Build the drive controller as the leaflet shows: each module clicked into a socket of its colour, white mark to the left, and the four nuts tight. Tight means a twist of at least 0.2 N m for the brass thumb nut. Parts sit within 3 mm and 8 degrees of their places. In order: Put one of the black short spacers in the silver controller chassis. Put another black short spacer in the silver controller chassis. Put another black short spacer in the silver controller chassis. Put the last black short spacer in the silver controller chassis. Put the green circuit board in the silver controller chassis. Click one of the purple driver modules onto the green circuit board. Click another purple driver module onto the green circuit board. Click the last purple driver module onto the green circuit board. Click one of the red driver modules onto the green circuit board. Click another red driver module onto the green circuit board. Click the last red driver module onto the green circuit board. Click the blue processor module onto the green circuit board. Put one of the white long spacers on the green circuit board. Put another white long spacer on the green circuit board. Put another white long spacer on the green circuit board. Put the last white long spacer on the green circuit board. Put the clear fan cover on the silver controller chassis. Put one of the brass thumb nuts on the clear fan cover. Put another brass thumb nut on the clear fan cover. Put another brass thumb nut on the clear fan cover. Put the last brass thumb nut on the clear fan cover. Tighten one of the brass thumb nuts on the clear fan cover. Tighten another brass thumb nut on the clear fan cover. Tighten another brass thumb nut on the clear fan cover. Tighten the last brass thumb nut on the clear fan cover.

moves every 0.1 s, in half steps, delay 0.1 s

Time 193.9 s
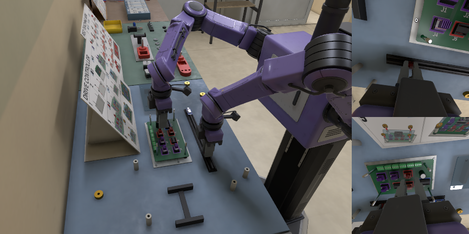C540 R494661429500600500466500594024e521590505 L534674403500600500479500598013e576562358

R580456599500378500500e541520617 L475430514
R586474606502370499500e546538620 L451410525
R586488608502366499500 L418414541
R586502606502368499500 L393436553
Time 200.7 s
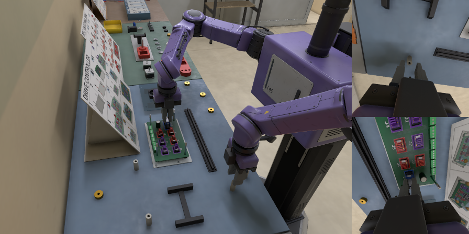C540 R498667439500600500402500479010e523602519 L550665369499600500479500598030e603558329

hold
hold
R502502499 L501514498
R502508499 L501526498
R502512499 L501536498
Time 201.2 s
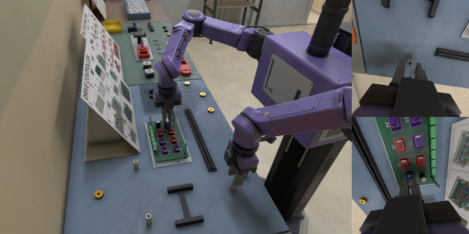C540 R498667439500600500402500479010e523602519 L551666369500600500479500598030e603558329

R500516500 L502536499
R499516502 L500526500
R499516504 L501514502500500500470
R499516504
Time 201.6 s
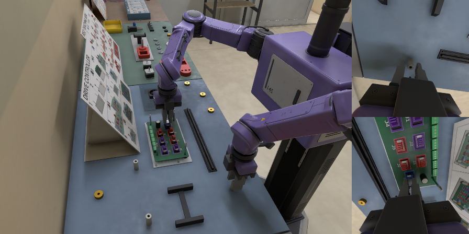C540 R498669439500600500402500479010e523603518 L551671369500600500479500598030e599559330

R499518504
R500518500
R501520496
R501520496
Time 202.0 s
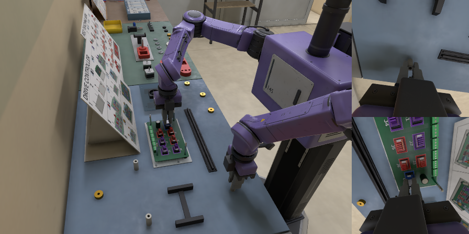C540 R498670439499600499402499479010e523603519 L551672369500600500479500598015e598559330

R501518496
R502518499
R501516502
R501506502
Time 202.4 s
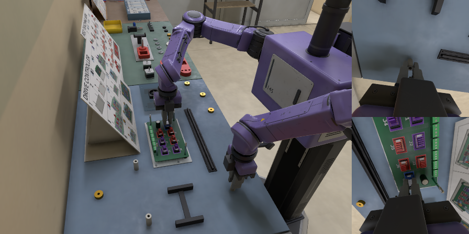C540 R498670439499600500402499479010e522603518 L551672369500600500479500598015e598559330

R501496502e501504502
R501494502
hold
hold
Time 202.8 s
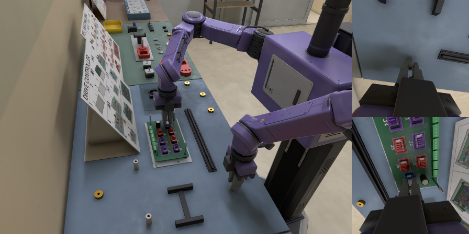C540 R498670439500600500402500479010e522603519 L551672369500600500479500598015e599559330

hold
hold
hold
R500500500
R502502499
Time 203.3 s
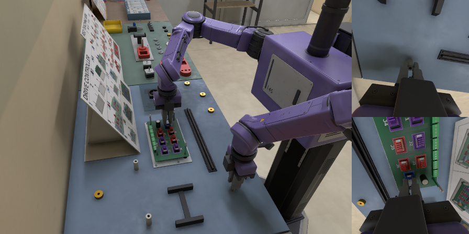C540 R498670439500600500402500479010e522603518 L551672369500600500479500598015e599559330

hold
R502502499500500500511
R500500500
hold
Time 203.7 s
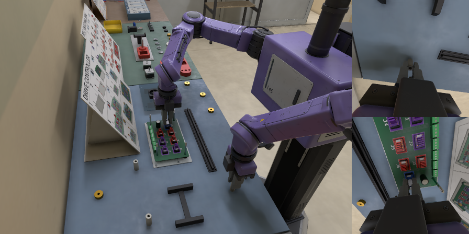C540 R498670439500600500402500479021e523603519 L551672369500600500479500598015e598559330

hold
R500498500 L500498500
R500486500 L498486501
R502468499500506500500 L493470504
R511436501500522500500 L477444519e512490505
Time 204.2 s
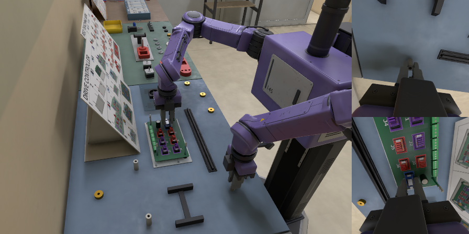C540 R498669439500600500402500479021e523603519 L551671369500600500479500598015e599559330

R520410504500546500500 L455428538e497486520
R534410509500578500500 L433426562e472488538
R543426512500602500509 L417434577e447492553
R552450514500620500500 L405448589e431498564
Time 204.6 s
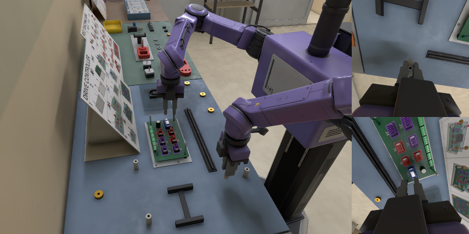C540 R501657440500600500400500505021e524596520 L544660375500600500479500598015e599557333

R554466513499626498500 L400456592e425506570
R556476513499630498500 L398460593e424512575
R554480513499628498500 L400462590e428518574
R550482512501616498500 L406470584e433522570
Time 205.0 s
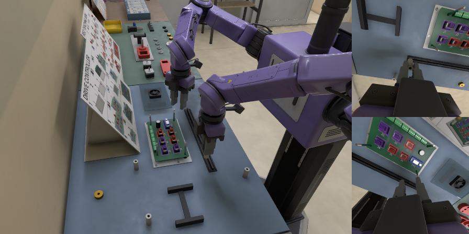C540 R510651442499600500425500567030e528588523 L528653389501600500479501598015e588557343

R543484510501600498500 L420480574e442524563
R533488507501576498500 L441496553
R522492504500552500500 L464508532
R513496502500530500500 L483512513
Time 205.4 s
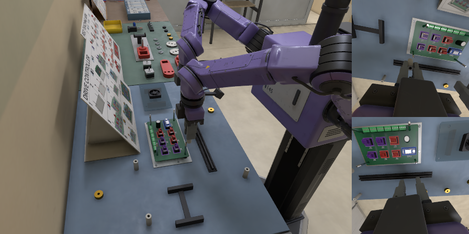C540 R516649443500600500470500595030e532582525 L516650400501600500479500598015e578560354

hold
hold
hold
hold
L500502500
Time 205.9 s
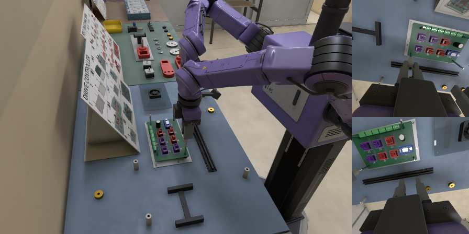C540 R517648444500600500479500598030e533580525 L515651401500600500479500598015e576562356

L500506500
L500510500
L500518500
L500530500
L502544499
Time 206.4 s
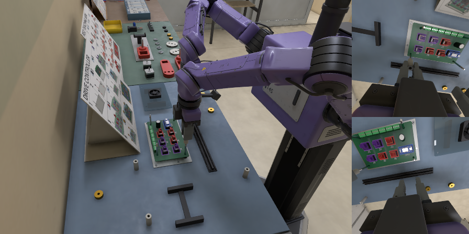C540 R517648444500600500479500598030e533580525 L515653401500600500479500598015e576562356

L502560499
L500570500e475528506
L500566500e476528505
L500550500e482522503
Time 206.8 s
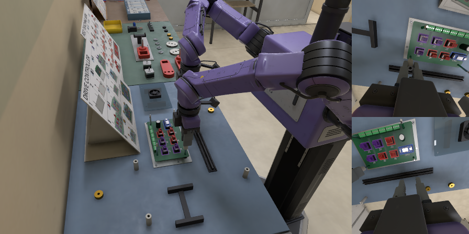C540 R517648444500600500479500598030e533580525 L515661401500600500479500598015e573565357

L500528500e490512503
Le494506502
hold
hold
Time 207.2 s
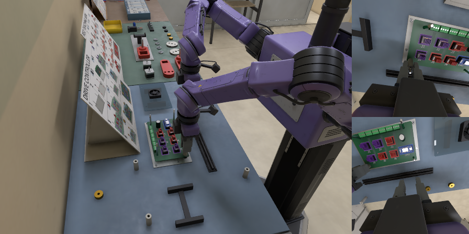C540 R517648444500600500479500598030e533581525 L515667401500600500479500598015e571568357

hold
L500502500500500500513
hold
hold
hold
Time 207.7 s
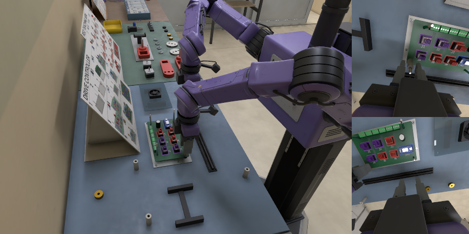C540 R517648444500600500479500598030e533580525 L515667401500600500479500598028e571568357

L500492500
L500476500
L498450494
L496420487
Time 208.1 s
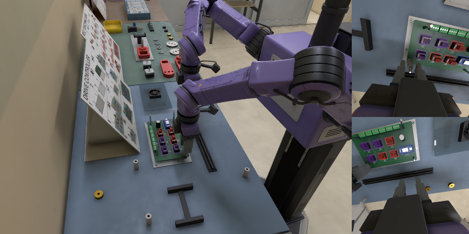C540 R517648444500600500479500598030e533580525 L515666401500600500479500598028e571567357

L484418461
L468442428e518496457
L452478395499500498503e504520444
L444504377
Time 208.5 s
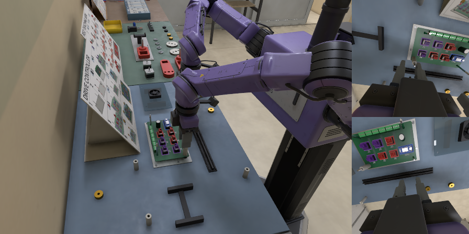C540 R517648444500600500479500598030e533580525 L512654395499600500479500598028e575563354

L440516368
L442520367
L442520369
L442522369e487552458
